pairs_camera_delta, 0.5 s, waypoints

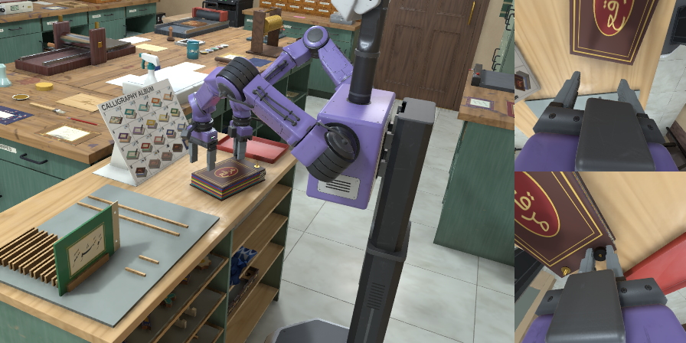R -68 -64 1831, -8 90 43, -47 -42 77, 23. L -182 -30 1612, -5 88 47, 76 34 -55, 71. Base. Camera 1614, 8 -90 -44

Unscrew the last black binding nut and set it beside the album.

R: position x=+0 y=-1 z=+0 rotation rx=+6.5 ry=-66.3 rz=-32.1 grip=-23 | L: position x=+0 y=+0 z=+0 rotation rx=+0.0 ry=-0.1 rz=+0.0
